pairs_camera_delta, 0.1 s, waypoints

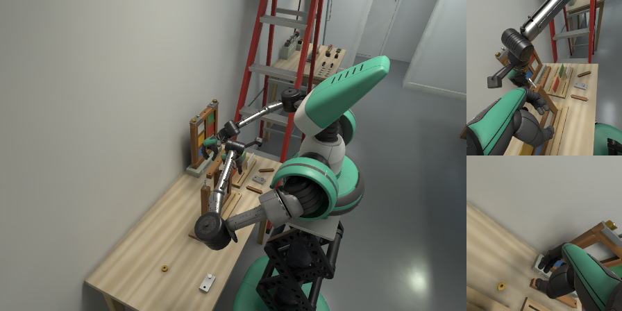R -116 9 1499, -5 78 62, -91 -29 30, 17, tips 15 30 125, 23 63 126, 6 62 126, -10 40 66, -21 39 60. L 20 58 1314, 19 77 61, 34 53 -77, 30, tips 15 -24 124, 23 -70 125, 6 -69 125, -10 -40 66, -21 -39 60. Base. Camera 1158, 5 -78 -62

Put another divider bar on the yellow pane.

R: position x=-1 y=+0 z=-1 rotation rx=+0.4 ry=+0.3 rz=+0.1 grip=-1 thumb thumb_x=-1 thumb_y=-1 thumb_z=+0 index index_x=+0 index_y=+0 index_z=+0 middle middle_x=+0 middle_y=-1 middle_z=-1 ring ring_x=+0 ring_y=+0 ring_z=+0 little little_x=+0 little_y=+0 little_z=+0 | L: position x=+61 y=+22 z=+74 rotation rx=-0.8 ry=+13.5 rz=+10.4 thumb thumb_x=+0 thumb_y=+0 thumb_z=+0 middle middle_x=+0 middle_y=+0 middle_z=+0 ring ring_x=+0 ring_y=+0 ring_z=-1 little little_x=+0 little_y=+0 little_z=+0 | base forward=+0 left=+0 turn_left=+0.0
